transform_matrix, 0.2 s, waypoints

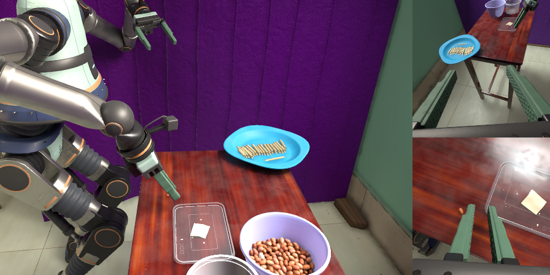R 366 -482 46, 44 18 -88, 24 -97 -7, 20. L 360 35 254, 38 -81 -45, -92 -38 -9, 80. Camera 351 -1101 516, 13 87 -48, 99 -13 2
right matrix: 0.867 0.243 0.436 0.366 0.182 -0.967 0.176 -0.482 0.465 -0.073 -0.883 0.046; gripper: 0.020
left matrix: 0.095 -0.921 0.378 0.360 -0.450 -0.378 -0.809 0.035 0.888 -0.093 -0.450 0.254; gripper: 0.080

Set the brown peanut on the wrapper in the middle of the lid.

right matrix: 0.791 0.356 0.497 0.357 0.274 -0.933 0.233 -0.467 0.547 -0.048 -0.836 0.041
